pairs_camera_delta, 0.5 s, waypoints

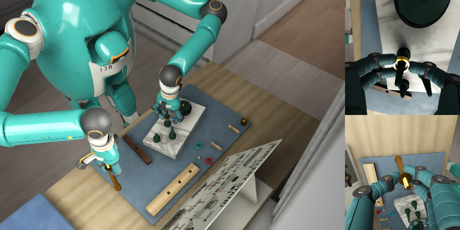R -183 158 894, -3 60 80, -72 -57 39, 1, tips 0 -11 144, 12 10 147, -12 5 145. L -19 14 1157, -6 59 81, 84 46 -28, 15, tips 0 17 129, 12 -16 131, -12 -15 130. Base. Camera 980, -2 -63 -77

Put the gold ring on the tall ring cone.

R: position x=+0 y=-1 z=-1 grip=-1 thumb thumb_x=+0 thumb_y=+28 thumb_z=-17 index index_x=+0 index_y=-31 index_z=-19 middle middle_x=+0 middle_y=-13 middle_z=-6 | L: position x=+1 y=+18 z=+22 rotation rx=-0.1 ry=+0.1 rz=+0.0 grip=-15 thumb thumb_x=+0 thumb_y=-7 thumb_z=-3 index index_x=+0 index_y=+9 index_z=-5 middle middle_x=+0 middle_y=+8 middle_z=-5 | base forward=+0 left=+0 turn_left=+0.0
